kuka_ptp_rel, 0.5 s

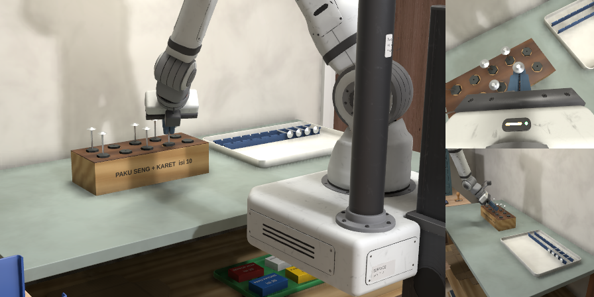R joints -23 29 127 -104 34 146, 582 93 115, 64 -31 -70, -44 -90 0, 2. Torso joints 574. Base. Camera -813 948 506, 78 -56 -26, -58 -81 0

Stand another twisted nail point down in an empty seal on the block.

PTP_REL {A1 -0.18, A2 -0.71, A3 -0.10, A4 1.34, A5 -0.11, A6 -1.40}
GRIP(0.0)
